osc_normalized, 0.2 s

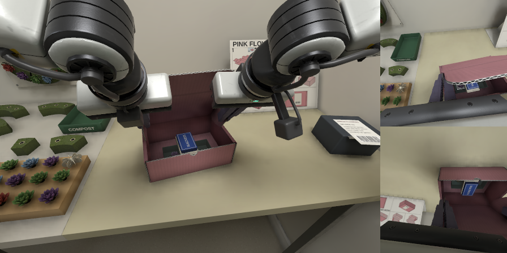R 480 -162 135, 62 0 -78, 4 100 4, 4. L 482 42 138, 62 2 -78, 4 -100 1, 5. Base. Head -10 37. Camera 154 -15 362, 79 -14 -60, -17 -98 0

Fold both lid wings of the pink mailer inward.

[-0.025, 0.001, -0.034, 0.005, -0.049, 0.008, 0.93, -0.022, 0.004, -0.033, -0.008, -0.058, 0.003, 0.92, 0.000, 0.000, 0.000, 0.000, 0.000]
